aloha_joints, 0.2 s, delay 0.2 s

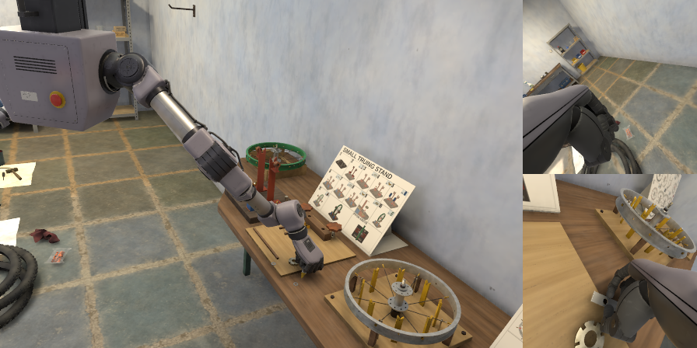R joints -33 52 58 35 -39 109, 86 -773 13, 13 13 -98, -38 -91 -17, 4, tips 15 30 108, 22 55 109, 5 43 69, -11 41 61, -27 38 55. L joints -5 39 127 17 -86 42, 440 420 282, 0 0 -100, -93 -37 0, 0, tips 21 -44 81, 20 -47 125, 5 -44 74, -11 -40 66, -27 -38 60. Torso joints 598. Base. Camera -1021 -801 871, 89 17 -42, 21 -98 6
[-0.086, 0.681, 2.208, 0.302, -1.494, 0.726, 0.00, 0.021, -0.044, 0.081, 0.020, -0.047, 0.125, 0.005, -0.044, 0.074, -0.011, -0.040, 0.066, -0.027, -0.038, 0.060, -0.582, 0.906, 1.014, 0.612, -0.683, 1.900, 0.04, 0.015, 0.030, 0.108, 0.022, 0.055, 0.109, 0.005, 0.043, 0.069, -0.011, 0.041, 0.061, -0.027, 0.038, 0.055, 0.598, 0.000, 0.000, 0.000]

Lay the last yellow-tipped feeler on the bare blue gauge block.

[-0.086, 0.679, 2.208, 0.300, -1.495, 0.724, 0.00, 0.021, -0.044, 0.081, 0.020, -0.048, 0.125, 0.005, -0.043, 0.075, -0.011, -0.040, 0.066, -0.027, -0.037, 0.060, -0.676, 0.963, 1.102, 0.637, -0.688, 1.976, 0.00, 0.016, 0.039, 0.105, 0.022, 0.049, 0.107, 0.005, 0.043, 0.069, -0.012, 0.041, 0.060, -0.027, 0.039, 0.054, 0.598, 0.000, 0.000, 0.000]
